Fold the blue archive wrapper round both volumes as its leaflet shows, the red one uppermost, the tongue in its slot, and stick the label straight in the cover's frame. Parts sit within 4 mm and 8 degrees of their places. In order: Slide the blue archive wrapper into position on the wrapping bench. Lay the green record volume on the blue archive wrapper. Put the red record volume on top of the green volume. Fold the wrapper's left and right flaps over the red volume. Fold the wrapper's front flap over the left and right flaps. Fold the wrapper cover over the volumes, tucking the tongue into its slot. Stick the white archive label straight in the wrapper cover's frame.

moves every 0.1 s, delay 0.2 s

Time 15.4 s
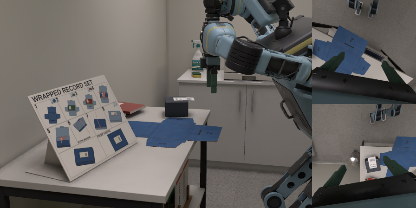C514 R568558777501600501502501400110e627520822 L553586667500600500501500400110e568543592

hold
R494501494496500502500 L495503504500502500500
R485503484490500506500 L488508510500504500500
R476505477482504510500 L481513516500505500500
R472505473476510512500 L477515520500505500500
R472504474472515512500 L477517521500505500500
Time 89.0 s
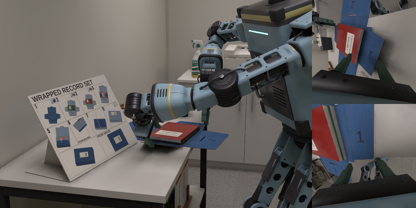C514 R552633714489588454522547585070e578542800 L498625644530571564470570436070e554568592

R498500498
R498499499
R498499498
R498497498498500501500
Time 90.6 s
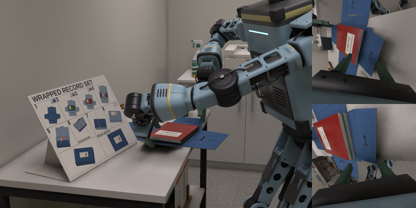C514 R547628712485581443521559578070e582540802 L498625643530571564470570435070e554568592

hold
hold
R500500499
hold
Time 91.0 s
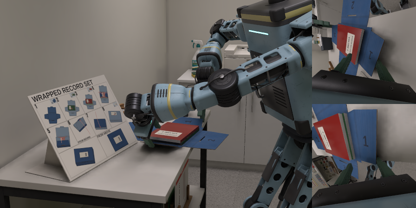C514 R547628712486581443520559578070e582540802 L498625643530571564470571436070e554568592

hold
hold
R498500502498502501500
R494500504496504501500
R489500506495505501500
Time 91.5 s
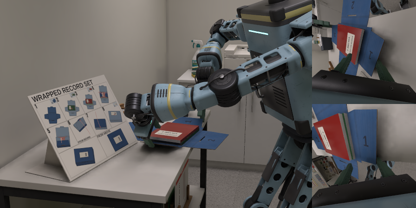C514 R547628712485581443520559578070e583540802 L498625643530571564470571436070e554568592

R485500508496506501500
R480500509497507501500
R477500510497507501500
R475499510498506501500
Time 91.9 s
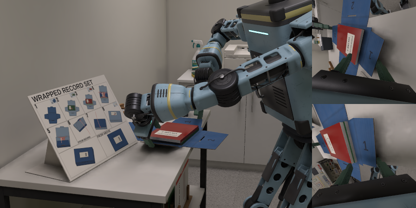C514 R542628715479577439526564572070e584539803 L498625643530571564470571436070e554568592

R475497509500504501500 L500500501
R478494508500502500500 L501499501
R481491506 L501497502499500500500
R485488503 L501494503498500501500
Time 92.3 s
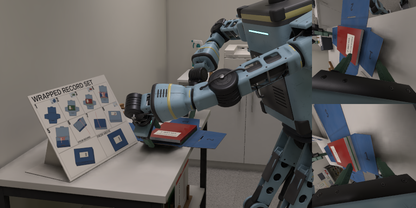C514 R531627720474576440531566569070e583539802 L498625644530571564470571436070e554568591

R488486500501500500500 L502490505497500501500
R491483497502500500500 L504487507497500501500
R494481492502500499500 L505484510498500501500
R493481486500500500500 L508484515e501498492
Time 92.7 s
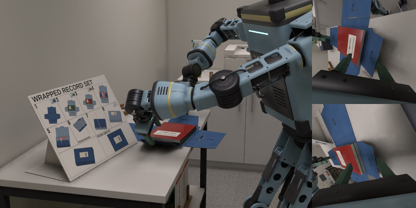C514 R525621721474576441531565569070e583538802 L498622645529574561469568433070e555568588

R490482480499500501500 L510486520e500499495
R488485476501500500500e478499493 L511489524
R489489477503501499500 L511494524502501499500
R492492485503501499500 L507497515
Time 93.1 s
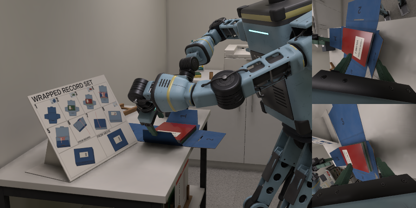C514 R521613714474577441531564570070e577538800 L502615653528575560469567432070e555568585

R498498494 L503499506
L501500502
hold
hold
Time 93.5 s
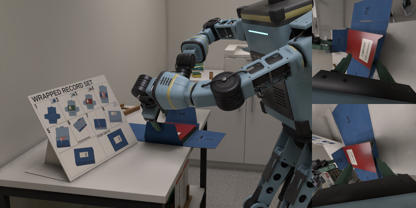C514 R519611708475579444533561572070e572537798 L504614658529574561468568434070e556569587

hold
hold
R492499485504496498500 L503500509502497499500
R484500471509493496500 L506500519504494498500
R480503467512496495500 L507502521504496498500
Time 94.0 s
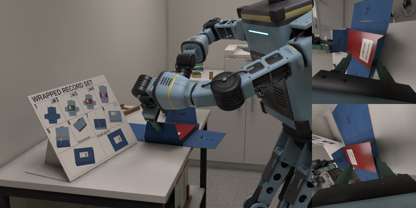C514 R518610706477580445532559574070e569538797 L505614660528573563470569434070e556570587

R481506469512499496510 L507505518
R484509472512500496500 L506507516502500500500
R486513475513500495535 L506510514503500499480
R487516477513500495500 L503514507504500498500
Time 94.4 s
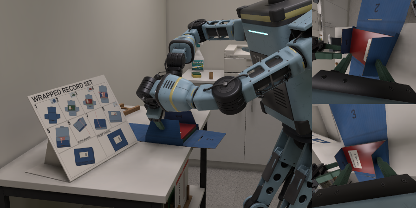C514 R510613692485591460532542585080e547538781 L508616668527570567474572436070e558574589

R490518481513500496500 L501517501504500498500
R494512489508500497500 L500512500
R498505496 L500506499
hold
